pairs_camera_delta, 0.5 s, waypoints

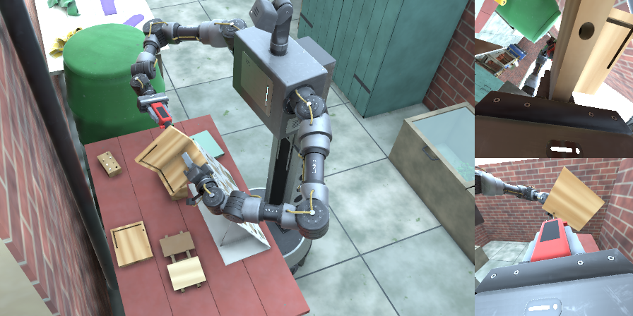R -276 -148 1685, 50 66 -56, -85 23 -48, 42. L -172 -1 1567, -50 -67 55, -47 -33 -82, 15. Base. Camera 1576, 4 -66 -75

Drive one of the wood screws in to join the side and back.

R: position x=+4 y=+4 z=-4 rotation rx=+0.5 ry=-0.2 rz=+0.1 grip=-10 | L: position x=+0 y=-3 z=+1 rotation rx=+0.0 ry=-0.2 rz=+0.2 grip=-15 | base forward=+0 left=+0 turn_left=+0.0
